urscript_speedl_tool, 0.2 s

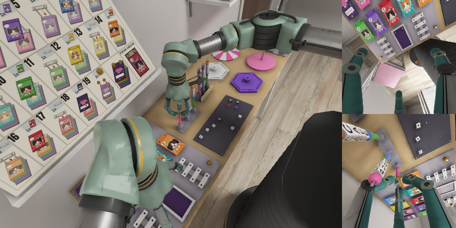R -48 572 456, -6 99 -8, -9 -9 -99, 21, tips 0 -19 147, 15 8 146, -16 10 147. L -91 443 109, 0 100 0, 60 0 80, 142, tips 0 82 147, 71 -41 147, -71 -41 147. Camera 699, -11 79 61, 99 14 0

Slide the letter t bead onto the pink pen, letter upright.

speedl(in_tool([-0.003, 0.005, -0.060, 0.00, 0.00, 0.00]), a=5) # right
rq_move(216) # right
set_thumb([0.000, 0.000, 0.000]) # right
set_index([0.000, 0.000, 0.000]) # right
set_middle([0.000, 0.000, 0.000]) # right
speedl(in_tool([0.000, 0.000, 0.000, 0.00, 0.00, 0.00]), a=5) # left
rq_move(0) # left
set_thumb([0.000, 0.000, 0.000]) # left
set_index([0.000, 0.000, 0.000]) # left
set_middle([0.000, 0.000, 0.000]) # left
